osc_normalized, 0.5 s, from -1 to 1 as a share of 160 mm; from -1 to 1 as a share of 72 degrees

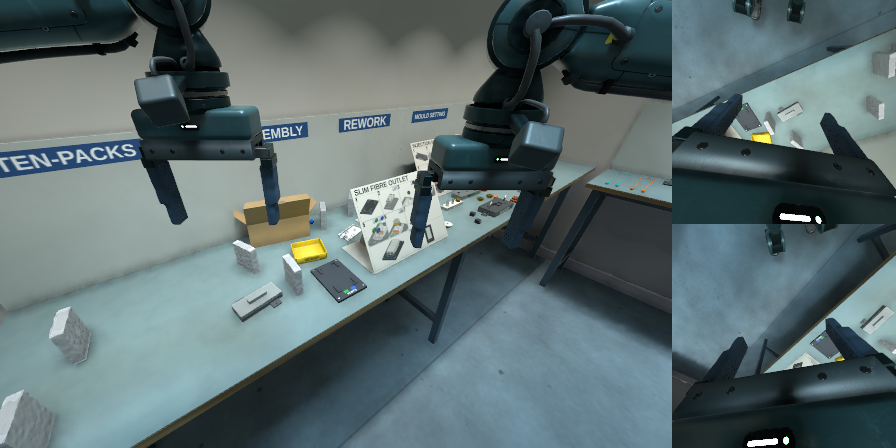R 384 -160 369, 0 0 -100, 0 100 0, 110. L 391 144 397, 0 0 -100, 0 100 0, 110. Base. Head 1 31. Camera 119 1 543, 86 1 -51, 1 -100 0

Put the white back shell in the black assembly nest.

[0.000, 0.000, 0.000, 0.000, 0.000, 0.000, -1.00, 0.000, 0.000, 0.000, 0.000, 0.000, 0.000, -1.00, 0.487, -0.520, 0.076, 0.000, 0.000]
